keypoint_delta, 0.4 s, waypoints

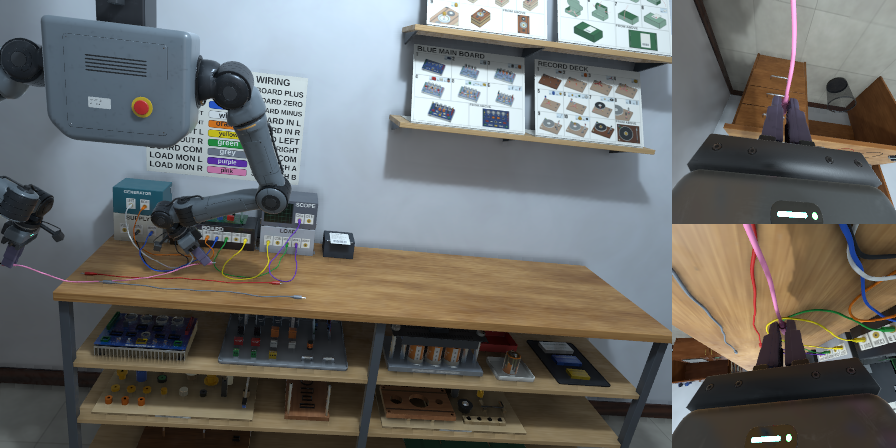R -362 689 1517, 56 79 26, -41 -1 91, 10. L -863 656 1296, -42 91 -1, 4 1 -100, 10. Base. Camera 1549, 4 32 95, 99 -11 0

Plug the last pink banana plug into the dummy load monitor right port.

R500496499494499514500500495 L510494506499500515502500495 B500500500
